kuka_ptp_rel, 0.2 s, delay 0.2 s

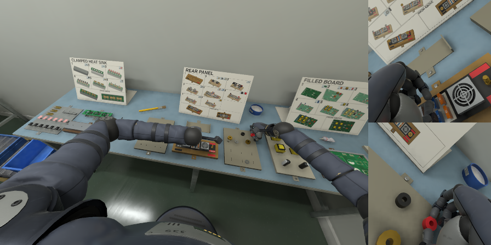R joints 46 48 -59 80 50 -46 22, 625 -308 809, 0 0 -100, 98 18 0, 8, tips 18 30 105, 18 62 107, 6 44 72, -10 40 64, -21 39 57. L joints 62 24 -90 108 25 -85 88, 495 23 850, 0 0 -100, -100 -1 0, 0, tips 18 -39 105, 19 -54 107, 6 -43 70, -10 -40 63, -21 -39 56. Torso joints 717. Base. Camera 127 15 1425, 64 13 -76, 19 -98 0

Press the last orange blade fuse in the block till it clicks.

R: PTP_REL {A1 0.25, A2 0.44, A3 0.19, A4 1.07, A5 -0.10, A6 -0.82, A7 0.47}
R: GRIP(4.0)
R: SET_middle({middle_x 0.0, middle_y 0.0, middle_z -1.7})
R: SET_ring({ring_x 0.1, ring_y -0.1, ring_z -1.6})
L: PTP_REL {A1 -0.59, A2 -0.21, A3 -0.27, A4 -0.42, A5 -0.73, A6 0.37, A7 0.24}
L: SET_index({index_x -1.0, index_y -0.1, index_z -0.5})
L: SET_middle({middle_x 0.0, middle_y 0.1, middle_z 1.2})
L: SET_ring({ring_x 0.1, ring_y 0.2, ring_z 1.0})
L: SET_little({little_x -0.2, little_y 0.1, little_z 1.0})
